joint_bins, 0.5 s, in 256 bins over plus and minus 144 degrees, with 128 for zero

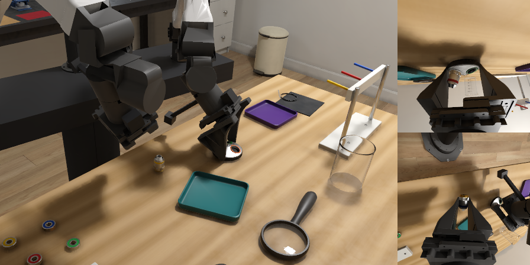R joints 19 36 80 65 66 20, 390 -101 99, -14 37 -92, 6 93 37, 21. L joints 34 33 105 18 126 53, 468 115 13, 60 31 -74, -46 89 0, 69. Camera 982 -435 510, -63 57 -52, 64 77 6

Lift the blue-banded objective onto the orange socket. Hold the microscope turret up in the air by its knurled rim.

128 127 129 127 127 126 39 128 128 128 130 128 128 201
